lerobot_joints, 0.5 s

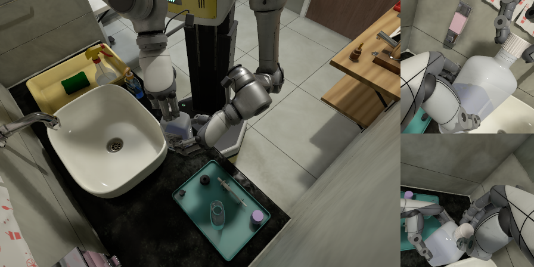R joints 118 30 -97 99 -100 53 -105, 533 131 383, 0 0 -100, 89 46 0, 20, tips 16 34 133, 26 70 135, 7 70 135, -11 47 60. L joints 3 14 -2 135 47 -71 53, 535 138 263, 8 -88 -46, -100 -9 0, 51, tips 13 -16 134, 25 -83 135, 7 -84 136, -11 -84 132. Torso joints 770. Base. Camera 844 350 856, -47 -22 -85, -36 93 -4
{"right_j1.pos": 118.0, "right_j2.pos": 30.4, "right_j3.pos": -97.1, "right_j4.pos": 99.4, "right_j5.pos": -99.8, "right_j6.pos": 52.5, "right_j7.pos": -104.8, "right_grip.pos": 19, "right_thumb_x.pos": 15.9, "right_thumb_y.pos": 33.7, "right_thumb_z.pos": 133.3, "right_index_x.pos": 25.9, "right_index_y.pos": 69.9, "right_index_z.pos": 134.9, "right_middle_x.pos": 7.3, "right_middle_y.pos": 70.0, "right_middle_z.pos": 134.9, "right_ring_x.pos": -10.6, "right_ring_y.pos": 46.7, "right_ring_z.pos": 60.4, "left_j1.pos": 3.4, "left_j2.pos": 14.2, "left_j3.pos": -2.2, "left_j4.pos": 134.7, "left_j5.pos": 47.0, "left_j6.pos": -71.4, "left_j7.pos": 52.8, "left_grip.pos": 49, "left_thumb_x.pos": 13.0, "left_thumb_y.pos": -16.4, "left_thumb_z.pos": 133.9, "left_index_x.pos": 25.1, "left_index_y.pos": -83.3, "left_index_z.pos": 135.5, "left_middle_x.pos": 6.9, "left_middle_y.pos": -84.1, "left_middle_z.pos": 135.7, "left_ring_x.pos": -10.7, "left_ring_y.pos": -84.2, "left_ring_z.pos": 131.6, "t1.pos": 770.3, "forward.pos": 0.0, "left.pos": 0.0, "turn_left.pos": 0.0}

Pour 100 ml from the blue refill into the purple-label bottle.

{"right_j1.pos": 118.3, "right_j2.pos": 30.5, "right_j3.pos": -96.8, "right_j4.pos": 99.2, "right_j5.pos": -99.3, "right_j6.pos": 52.7, "right_j7.pos": -105.3, "right_grip.pos": 5, "right_thumb_x.pos": 18.9, "right_thumb_y.pos": 70.7, "right_thumb_z.pos": 116.3, "right_index_x.pos": 22.4, "right_index_y.pos": 48.9, "right_index_z.pos": 126.9, "right_middle_x.pos": 5.4, "right_middle_y.pos": 50.9, "right_middle_z.pos": 125.8, "right_ring_x.pos": -10.6, "right_ring_y.pos": 46.1, "right_ring_z.pos": 60.5, "left_j1.pos": 3.4, "left_j2.pos": 14.3, "left_j3.pos": -2.2, "left_j4.pos": 134.8, "left_j5.pos": 47.0, "left_j6.pos": -71.5, "left_j7.pos": 52.9, "left_grip.pos": 35, "left_thumb_x.pos": 15.0, "left_thumb_y.pos": -56.4, "left_thumb_z.pos": 121.8, "left_index_x.pos": 23.4, "left_index_y.pos": -60.8, "left_index_z.pos": 130.5, "left_middle_x.pos": 6.0, "left_middle_y.pos": -72.9, "left_middle_z.pos": 133.1, "left_ring_x.pos": -10.4, "left_ring_y.pos": -79.1, "left_ring_z.pos": 131.2, "t1.pos": 770.5, "forward.pos": -0.1, "left.pos": 0.0, "turn_left.pos": 0.0}
